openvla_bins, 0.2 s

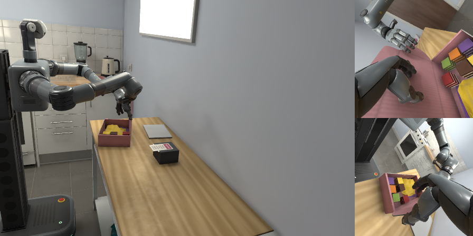R -295 -18 1434, 6 85 52, -71 -33 62, 80, tips 17 -2 124, 28 95 125, 6 95 125, -17 95 121. L -325 -57 1612, 45 85 27, -40 -8 91, 55, tips 17 -11 124, 27 -83 125, 6 -82 124, -13 -40 66. Base. Camera 1478, 9 -94 -32

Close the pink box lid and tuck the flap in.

127 127 131 127 133 130 208 128 128 128 128 128 128 128 128 128 128 128 128 128 128 128 128 128 128 150 128 128 128 128 128 128 128 128 128 128 128 128 128 128 128
